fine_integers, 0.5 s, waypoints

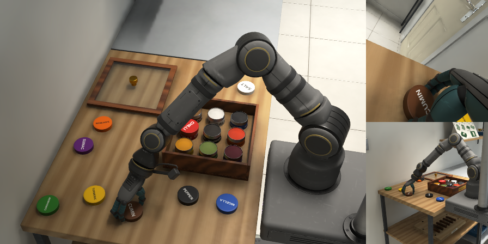R 512 181 833, 0 0 -100, 58 82 0, 52, tips 13 8 105, 18 73 105, 4 72 105. Base. Camera 233 846 1887, 14 -68 -72, -98 -20 -1
51235,18070,83254,9506,29928,-26,5216,1267,784,10461,1769,7324,10544,351,7196,10539,0,0,0

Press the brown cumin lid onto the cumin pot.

51044,17539,86664,9503,29928,-17,3525,1354,2917,10177,1686,5808,10441,346,6298,10415,0,11,3
